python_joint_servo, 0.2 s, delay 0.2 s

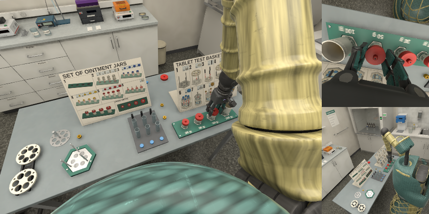R joints 134 7 -31 129 66 -18 94, 485 -472 959, -1 0 -100, 10 100 0, 49. Torso joints 759. Base. Head -20 51. Camera 122 -25 1601, 59 -21 -78, -34 -94 0
arm.servo_j([2.341, 0.131, -0.535, 2.248, 1.153, -0.321, 1.633])
arm.gripper.move(0.049)
torso.move(0.759)
base.move(0.000, 0.000, 0.000)
head.move(-0.343, 0.895)

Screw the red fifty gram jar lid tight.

arm.servo_j([2.338, 0.131, -0.536, 2.247, 1.160, -0.322, 1.644])
arm.gripper.move(0.067)
